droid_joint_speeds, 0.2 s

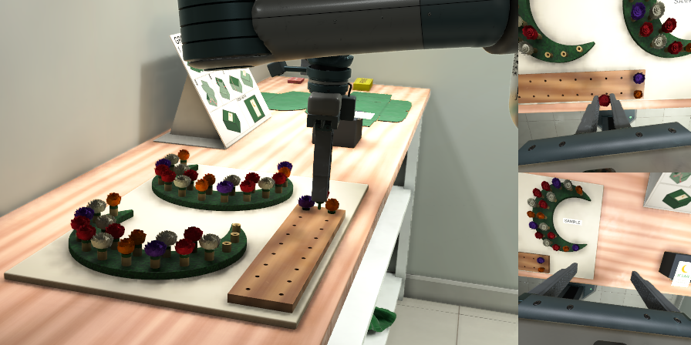R joints 111 56 -104 119 -79 88 -119, 516 -302 1102, 0 0 -100, 0 -100 0, 128. L joints 84 28 -97 133 -101 86 -68, 409 80 952, 0 0 -100, 12 -99 0, 25. Torso joints 770. Base. Camera 179 1230 1317, 27 -92 -28, -96 -29 4

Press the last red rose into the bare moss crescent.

[0.00, 0.00, 0.00, 0.00, -0.01, 0.00, 0.00, 0.00, 0.09, 0.41, 0.08, -0.12, 0.14, -0.01, 0.02, 1.00, 0.003, 0.000, 0.000, 0.00]
